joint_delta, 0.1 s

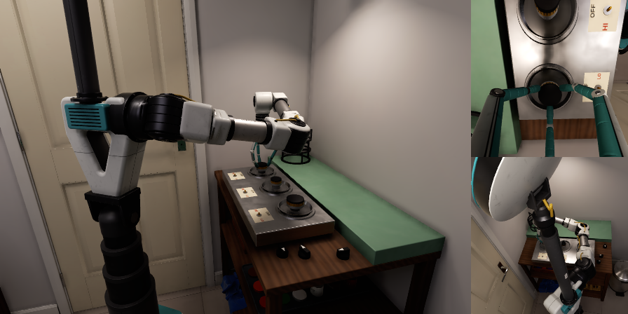R joints 69 52 -55 82 -107 103 112, 588 -324 908, 0 1 -100, -2 100 1, 46, tips 0 -28 199, 26 15 199, -26 16 199. Torso joints 331. Base. Camera -545 -603 1335, 89 32 -32, 33 -94 -3

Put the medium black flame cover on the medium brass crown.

R500500500500500501500487t500501500i500500501m500500501 B500500500
